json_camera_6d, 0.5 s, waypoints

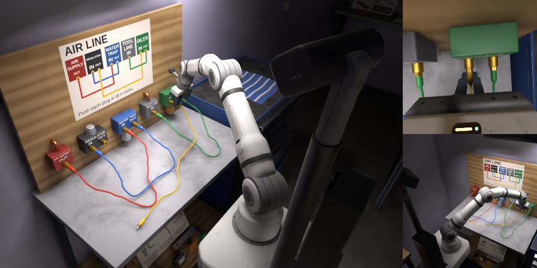R -122 -149 1566, -30 62 73, 61 -46 64, 13. Base. Camera 975, 5 -79 -61
{"arm": {"position": [-0.122, -0.149, 1.566], "rotation": [-0.736, -0.633, 0.241, 0.609, -0.464, 0.643], "gripper": 0.013}, "base": [0.000, 0.000, 0.000]}

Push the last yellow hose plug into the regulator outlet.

{"arm": {"position": [-0.120, -0.148, 1.564], "rotation": [-0.736, -0.633, 0.241, 0.609, -0.464, 0.643], "gripper": 0.030}, "base": [0.000, 0.000, 0.000]}
